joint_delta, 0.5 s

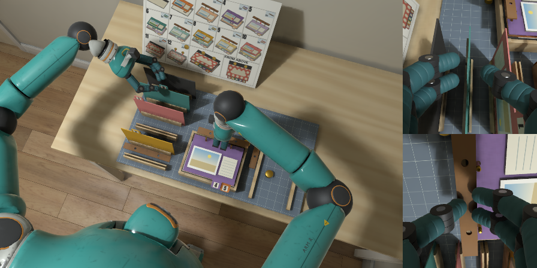R joints 77 41 -59 99 -101 97 69, 453 -91 918, 0 0 -100, -100 -1 0, 4, tips 0 -12 144, 12 10 145, -12 9 146. L joints 61 54 -41 78 117 -72 25, 536 141 975, 0 -78 -62, -100 -1 1, 20, tips 0 19 145, 12 -18 146, -12 -18 147. Torso joints 480. Base. Camera 165 -121 1839, 29 10 -95, 31 -95 0

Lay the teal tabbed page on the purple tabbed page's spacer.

R495488492518491497520497t500501500i500500500m500497499 L484474493484485519480501t500501499i500500500m500500499 B500500500
